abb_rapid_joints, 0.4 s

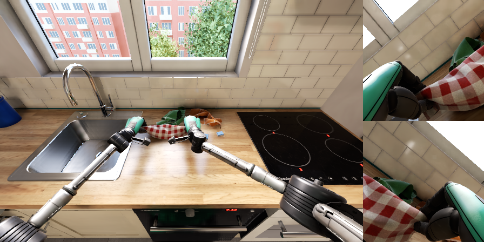R joints 43 20 -65 76 -26 -43 81, 641 -28 217, 59 7 -81, 80 8 59, 1, tips 15 34 126, 21 49 125, 4 49 127, -13 47 122, -28 49 109. L joints 23 30 -31 84 -3 -22 42, 638 200 213, 58 -8 -81, -80 12 -59, 0, tips 15 -36 125, 20 -52 126, 2 -50 126, -13 -48 121, -27 -49 109. Torso joints 402. Base. Head 0 39. Camera 91 0 712, 77 0 -64, 0 -100 0
T_ROB_R: MoveAbsJ [43.1,19.7,-64.8,76.2,-25.6,-42.7,81.0], vmax, fine, tool0;
T_ROB_R: g_MoveTo 0.5;
T_ROB_R: Set_thumb [15.1,33.8,125.5];
T_ROB_R: Set_index [21.0,49.4,125.3];
T_ROB_R: Set_middle [3.6,49.3,127.1];
T_ROB_R: Set_ring [-12.7,47.2,122.0];
T_ROB_R: Set_little [-28.0,48.7,108.9];
T_ROB_L: MoveAbsJ [22.7,30.0,-31.0,83.6,-3.5,-22.2,41.7], vmax, fine, tool0;
T_ROB_L: g_MoveTo 0.2;
T_ROB_L: Set_thumb [14.6,-36.1,125.3];
T_ROB_L: Set_index [19.5,-52.0,125.9];
T_ROB_L: Set_middle [2.1,-50.4,126.4];
T_ROB_L: Set_ring [-12.9,-47.5,121.1];
T_ROB_L: Set_little [-27.1,-48.7,109.3];
Set_torso [402.4];
Set_base [0.0,0.0,0.0];
Set_head [0.0,38.9];

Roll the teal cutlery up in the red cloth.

T_ROB_R: MoveAbsJ [41.8,21.0,-66.4,78.1,-27.0,-43.9,83.2], vmax, fine, tool0;
T_ROB_R: g_MoveTo 0.0;
T_ROB_R: Set_thumb [17.1,58.6,116.6];
T_ROB_R: Set_index [19.6,36.9,120.6];
T_ROB_R: Set_middle [4.7,40.7,122.7];
T_ROB_R: Set_ring [-12.7,47.1,122.0];
T_ROB_L: MoveAbsJ [19.3,30.0,-29.5,85.6,-5.3,-22.0,42.3], vmax, fine, tool0;
T_ROB_L: g_MoveTo 0.0;
T_ROB_L: Set_thumb [17.3,-60.7,115.7];
T_ROB_L: Set_index [19.5,-38.0,120.1];
T_ROB_L: Set_middle [4.1,-41.7,121.8];
T_ROB_L: Set_ring [-12.9,-47.4,121.2];
T_ROB_L: Set_little [-27.0,-48.6,109.4];
Set_head [0.2,39.0];
